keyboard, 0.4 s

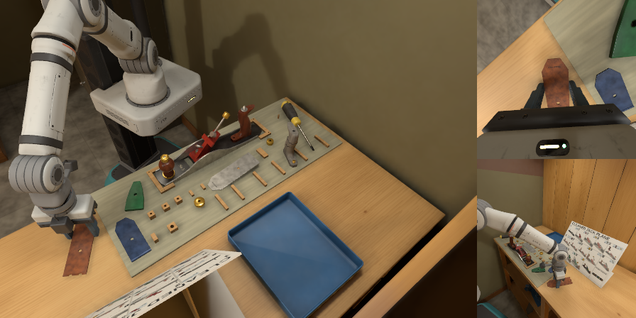R -365 678 360, 0 100 0, 99 0 12, 49. Camera 1510, 1 75 66, 100 -1 0

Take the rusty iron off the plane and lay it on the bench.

> d1 z15
